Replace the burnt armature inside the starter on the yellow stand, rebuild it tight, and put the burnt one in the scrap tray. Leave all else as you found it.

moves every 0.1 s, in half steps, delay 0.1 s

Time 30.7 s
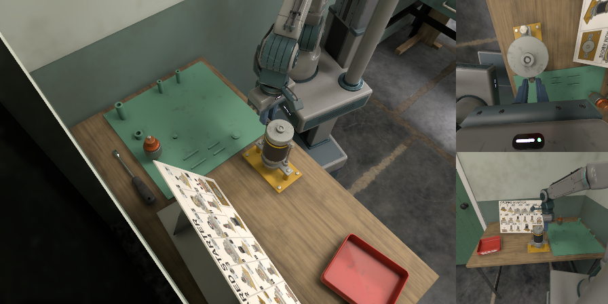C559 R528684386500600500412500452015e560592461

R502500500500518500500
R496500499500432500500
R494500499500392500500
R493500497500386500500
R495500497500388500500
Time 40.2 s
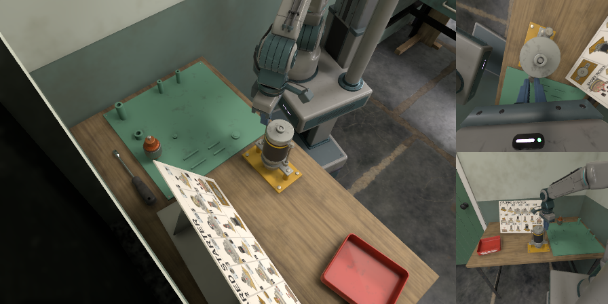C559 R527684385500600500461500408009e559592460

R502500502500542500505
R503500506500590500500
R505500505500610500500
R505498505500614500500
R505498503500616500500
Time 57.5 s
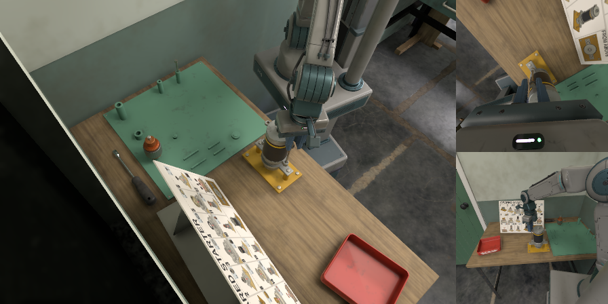C559 R543685365500600500401500486017e562596446

hold
hold
R498498500500500500483
R498498498500494500500
R500500500500462500500
R504500501500428500500
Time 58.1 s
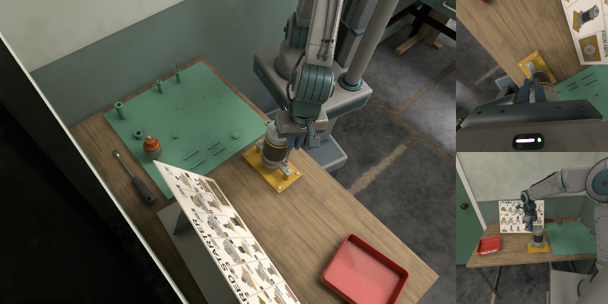C559 R543685364500600500401500484009e562596446

R504500501500410500500
R504500501500414500500
R502500502500446500500
R500500500
hold
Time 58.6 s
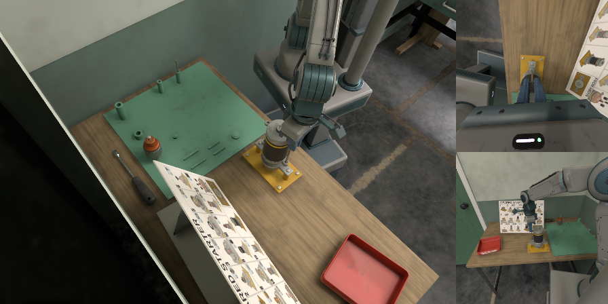C559 R544685365500600500432500426009e560596446

hold
R500500500500476500500
R500500502500450500500
R500500502500444500500
R500500502500450500500
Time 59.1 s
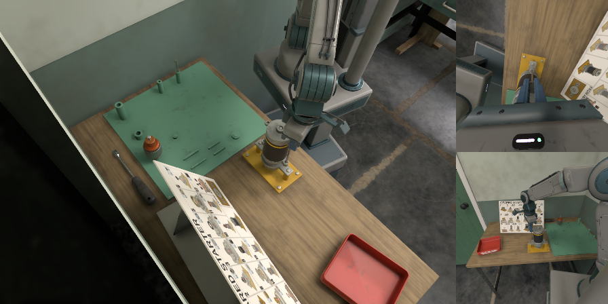C559 R544685365500600500448500415009e560596447

R500500500500466500500
R500500500500492500510
R497500496500542500506
R497500494500590500500
R495500495500612500500
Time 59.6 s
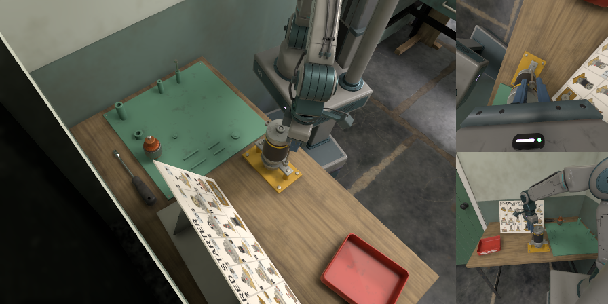C559 R544685365500600500458500409015e559596447

R495500497500614500500
R494500499500614500500
R494500499500598500485
R500500500500518500500
R504500501500432500500
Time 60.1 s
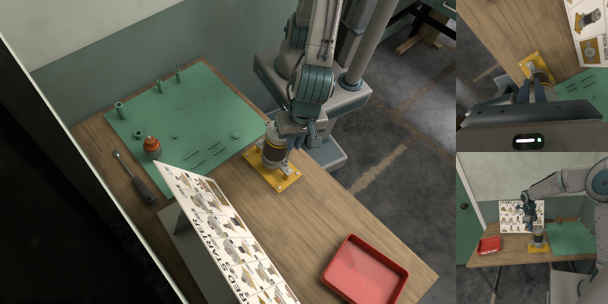C559 R543685364500600500401500489009e561596445

R507500503500392500500
R505500503500386500500
R503500504500388500500
R503500504500398500500
R500500502500436500500
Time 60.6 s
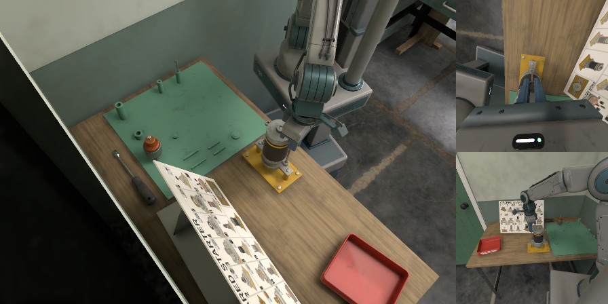C559 R544685365500600500444500417009e560596447

R500500500500482500510
R497500496500540500506
R497498494500590500500
R495498495500612500500
R495500497500614500500
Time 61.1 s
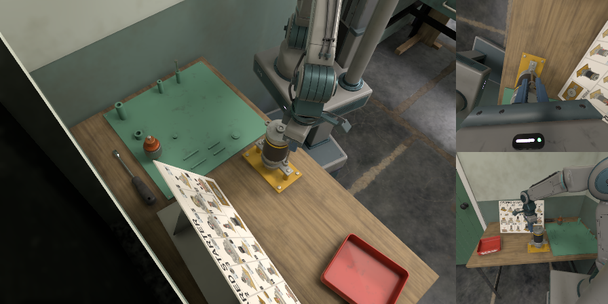C559 R544685365500600500440500420015e560596446

R494500499500614500500
R494500499500598500485
R498500500500518500500
R504500501498432500500
R507500503498392500500
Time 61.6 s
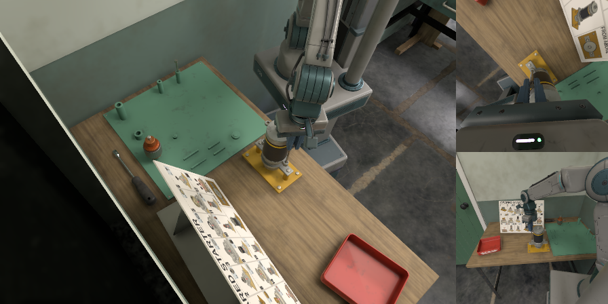C559 R543685364500600500401501484009e561596445

R505500503500386500500
R503500504500388500500
R503500504500398500500
R500500502500436500500
R500500500500482500510
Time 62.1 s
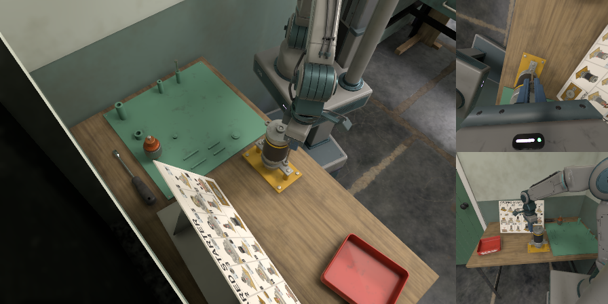C559 R545685366500600500461500408009e559596447

R497500496500540500506
R495500495500590500500
R495500495500612500500
R495500497500616500500
R495500497500614500500
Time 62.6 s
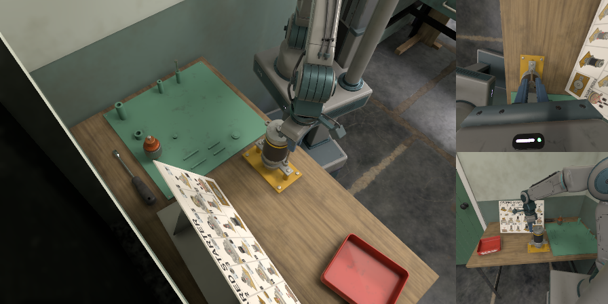C559 R544685365500600500425500434015e560596446

R496500499500598500485
R498500500500518500500
R504500501500432500500
R505500503500392502500
R505500505500386500500
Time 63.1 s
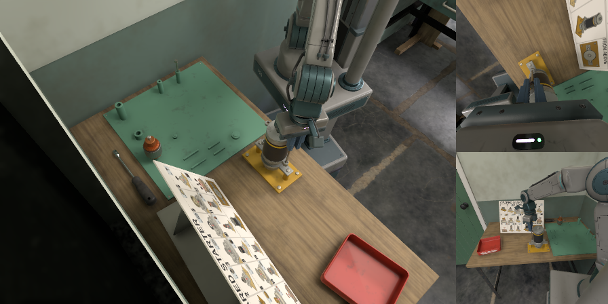C559 R544685364500600500406500467009e560596446

R503500506500388500500
R501500506500398500500
R501500504500436500500
R498500500500482500510
R497500496500540500506
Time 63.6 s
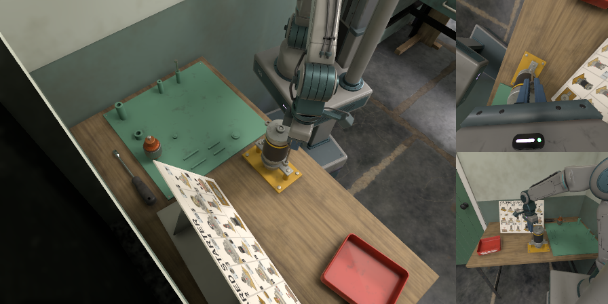C559 R545685366500600500469500405009e559596447

R495500495500590500500
R495500495500612500500
R495500497500614500500
R495500497500614500500
R496500499500600500485
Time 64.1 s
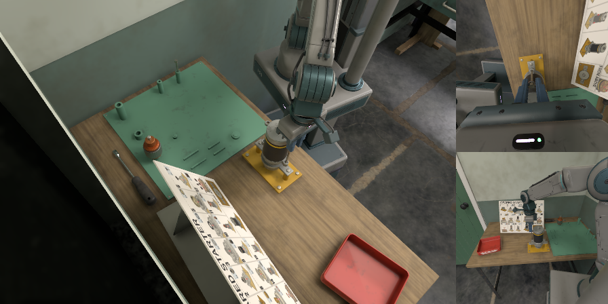C559 R544685365500600500412500452015e560596446

R500500500500518500500
R502500502500432500500
R505500503500392500500
R505500505500386500500
R503500506500388500500
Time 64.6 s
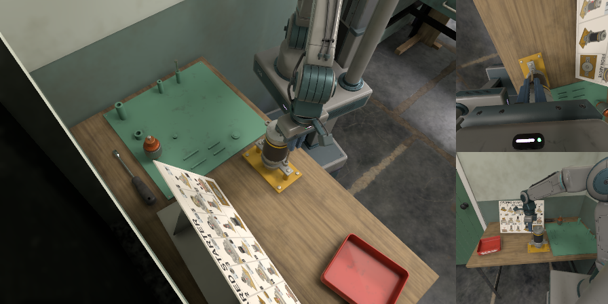C559 R544685365500600500415500447009e560596446

R501500506500398500500
R501500504500436500500
R498500500500482500510
R497500496500540500505
R497500494500590500500e513502492
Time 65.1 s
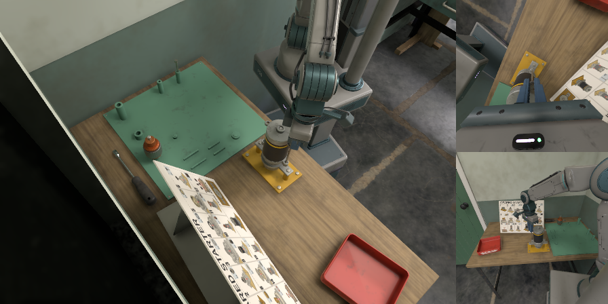C559 R545685366500600500469500405018e558596447

R497498494500612500500
R495498497500614500500
R494500499500614500500
R494500499500598500486
R500500500500518500500
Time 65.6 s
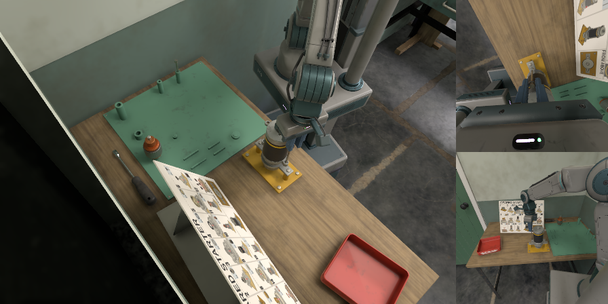C559 R543685365500600500404500472014e561596446

R504500501500432500500
R505500503500392500500
R505500503498384500500
R503500506498386500500
R503500504500394500500
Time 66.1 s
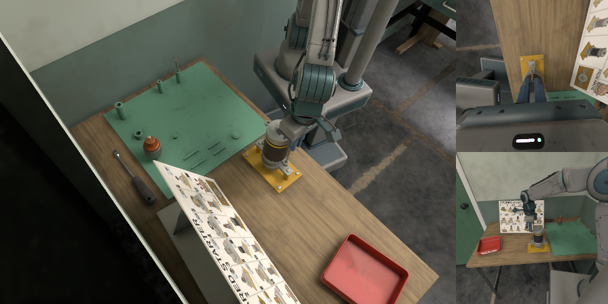C559 R544685365500600500429500430009e560596447

R500500502500434502500
R500500500500478500500
hold
R500500498500500500500
R498500498500508500510
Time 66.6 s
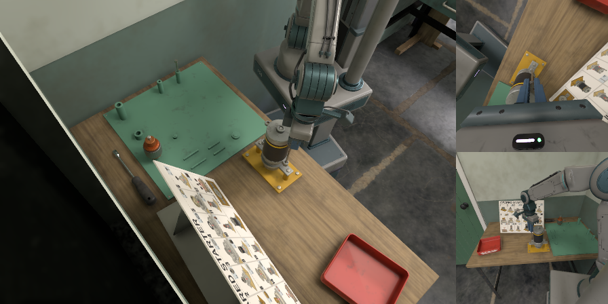C559 R545685366500600500472500404009e559596447

R497500496500548500506
R497500494500592500500
R497500494500610500500
R495500497500614500500
R494500499500616500500
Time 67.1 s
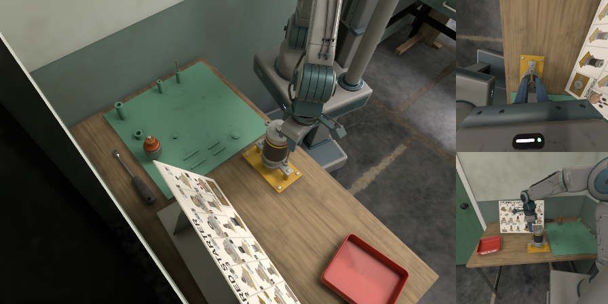C559 R544685365500600500425500434015e560596446

R494500499500598500485
R498500500500518500500
R504500501500432500500
R507500503500392500500
R505500503500384500500
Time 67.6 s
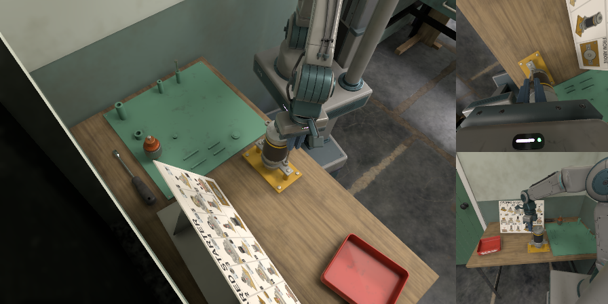C559 R543685365500600500406501467009e561596446

R503500504500388500500
R503500504500400500500
R500500502500436500500
R500500500498480500510
R497500496498540500506
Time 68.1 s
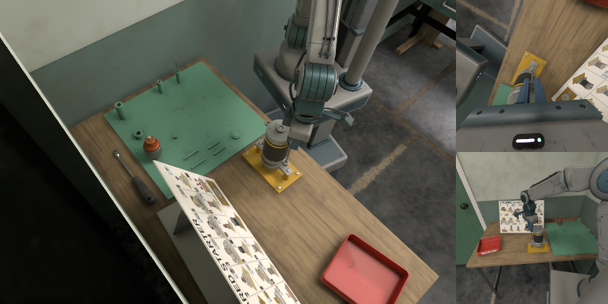C559 R545685366500600501469501405009e559596447

R497500494500590500500
R495500495500612500500
R495500497500614500500
R494498499500614500500
R494498499500600500485
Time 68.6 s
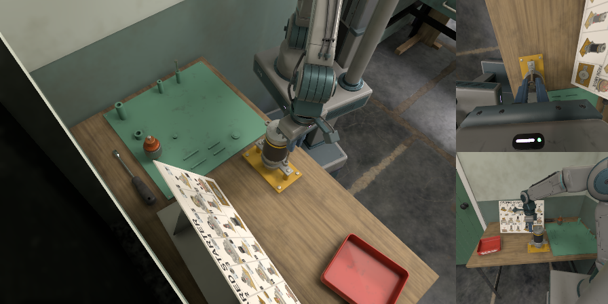C559 R544685365500600500412500452015e560596446

R498500500500518500500
R504500501500432500500
R507500503500392500500
R505500503500384500500
R503500504500388500500
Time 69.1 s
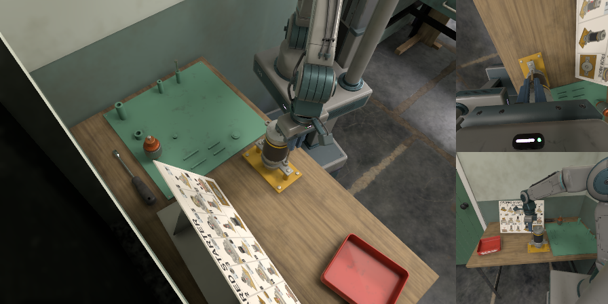C559 R544684365500600500415500447009e560596446

R503500504500400500500
R500500502500436500500
R500500500500480500510
R497500496500540500506
R497500494500590500500
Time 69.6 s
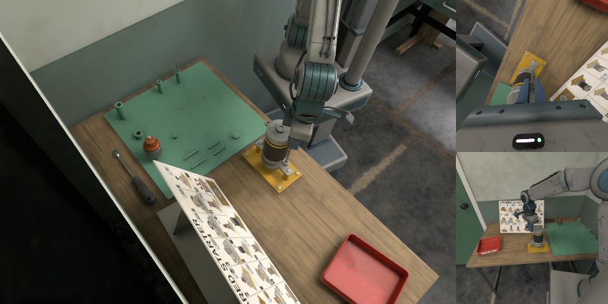C559 R545684366500600500470500405018e559596448

R495500495500612500500
R495500497500616500500
R494500499500614500500
R496500499500598500485
R500500500500518500500
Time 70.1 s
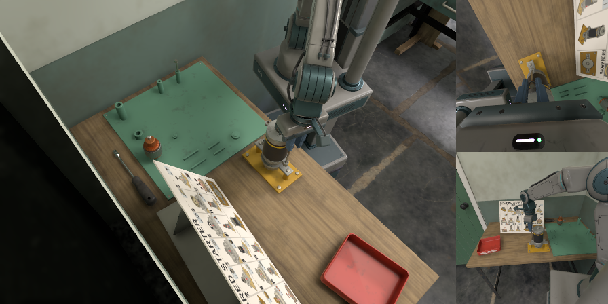C559 R543685365500600500404500472015e560596446

R504500499498432500500
R506500501498392500500
R505500503500384500500
R505500503500388500500
R503500504500400500500
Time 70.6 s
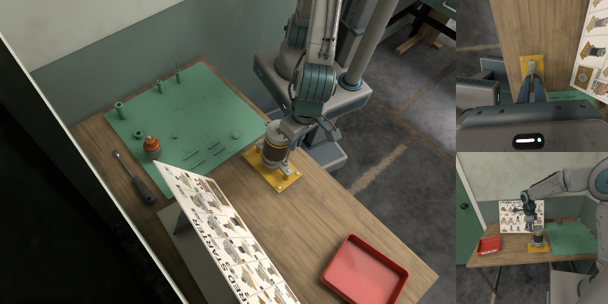C559 R544685365500600500429500430009e559596447

R500500502500436500500
R500500500500480500510
R497500496500540500506
R497500494500590500500
R497500494500612500500
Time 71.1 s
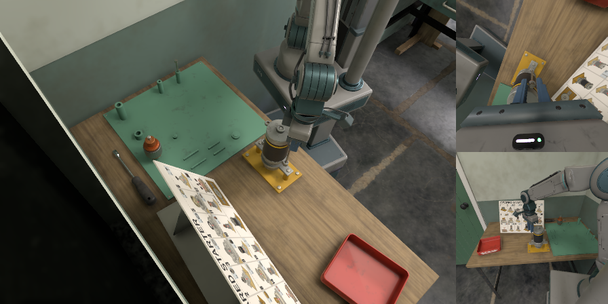C559 R544685365500600500458500409015e559596447

R495500497500616500500e515500494
R494500499500614500500
R496498499500598500485
R496500501500518500500
R504500501500432500500
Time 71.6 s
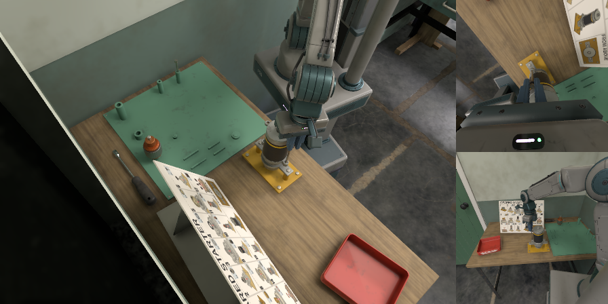C559 R543685364500600500401500489009e561596445

R505500503500392500500
R505500505500386500500
R503500506500388500500
R501500506500398500500
R501500504500436500500
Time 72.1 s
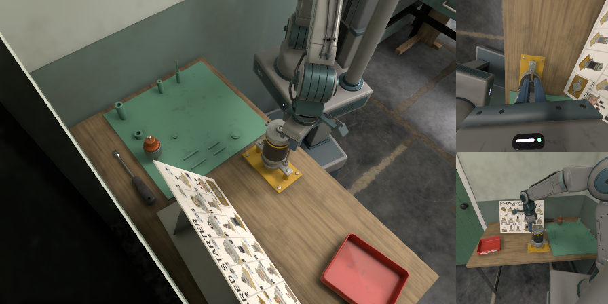C559 R545685365500600500445500417009e560596447

R498500500500482500510
R497500496500540500506
R497500494500590500500
R497500494500612500500
R495498497500614500500
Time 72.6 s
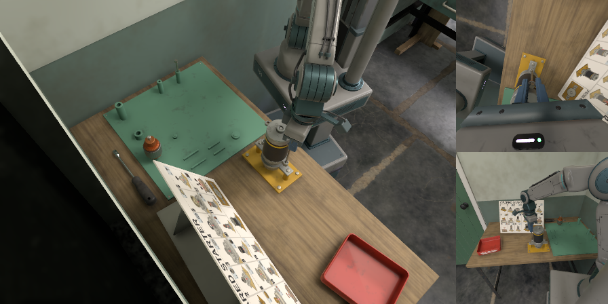C559 R544685365500600500440500420015e560596447

R494498499500614500500
R494500499500598500485
R498500500500518500500
R504500499500432500500
R504500501498392500500
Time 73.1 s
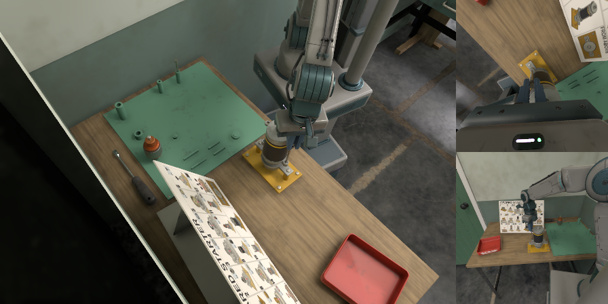C559 R543684365500600500401500484009e561596446

R505500503498384500500
R505500503500386500500
R503500504500394500500
R500500502500434500500
R500502500500476500500
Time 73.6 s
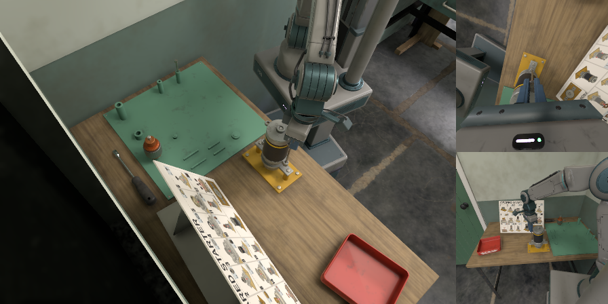C559 R545684366500600500462500407009e559596447

hold
hold
R497500496500550500510
R497500494500598500506
R495500495500614500500
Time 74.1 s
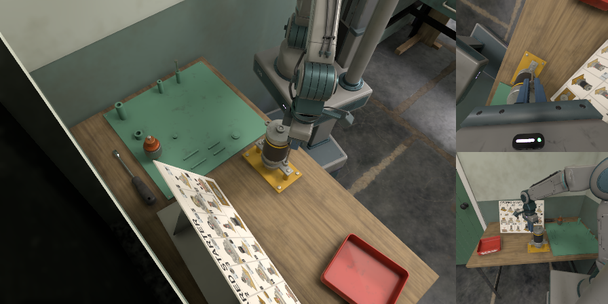C559 R544684366500600500459500409019e559596447

R495500497500614500500
R493500497500614500500
R494500499500600500485
R498500500500518500500
R504500501500432500500
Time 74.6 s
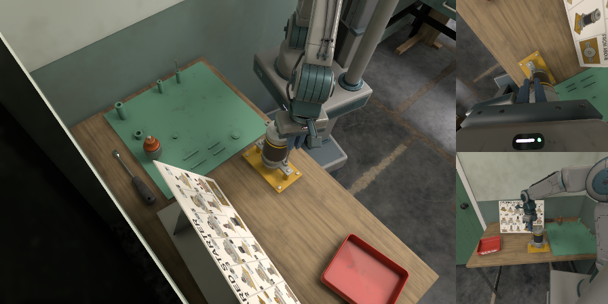C559 R543684364501600500401501489009e561596446

R505500503500392502500
R505500503500384500500
R503500506500388500500
R503500504500400500500
R500500502500436500500
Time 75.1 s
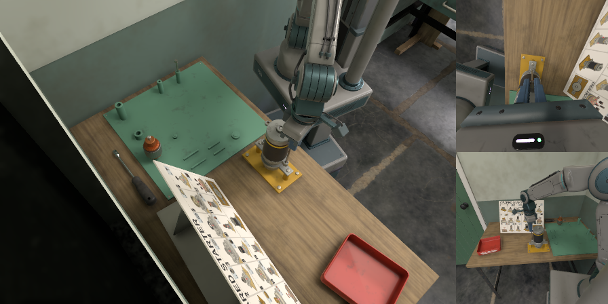C559 R544684365500600500445500417009e559596447

R500500500500480500510
R497500496500540500505
R497500494500590500500
R495500495500612500500
R495500497500616500500
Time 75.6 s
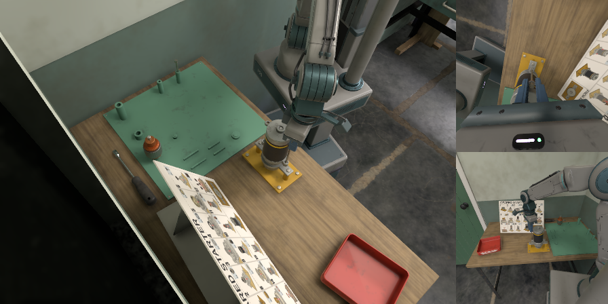C559 R544684365500600501441500419014e559596447

R494500499498614500500
R496500499498598500486
R500500500500518500500
R504498501500432500500
R504498501500392500500
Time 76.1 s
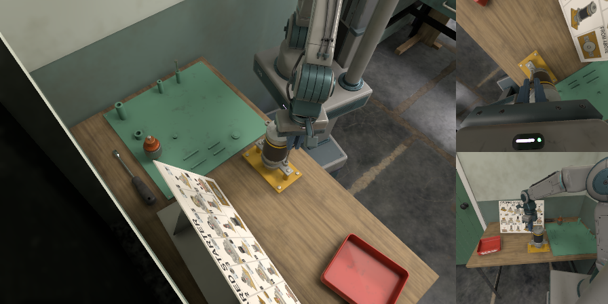C559 R543684364500600500401500485009e561596446

R505498503500386500500
R503500504500388500500
R503500504500398500500
R500500502500436500500
R500500500500482500510
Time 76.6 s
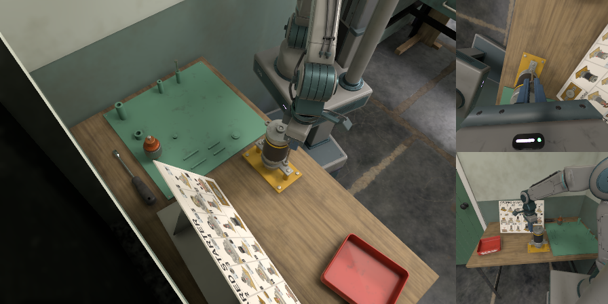C559 R545684366500600500461500408009e559596447

R497500496500540500505
R497498494500590500500
R497498494500612500500
R495500497500614500500
R494502499500614500500
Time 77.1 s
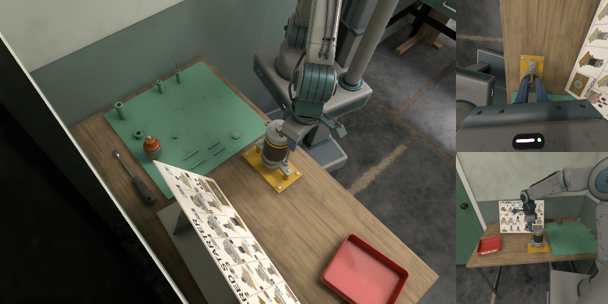C559 R544684365500600500425500434014e559596446

R494500499500600500486e514502496
R498500500500518500500
R504498501498432500500
R505498503498392500500
R505498503500384502500
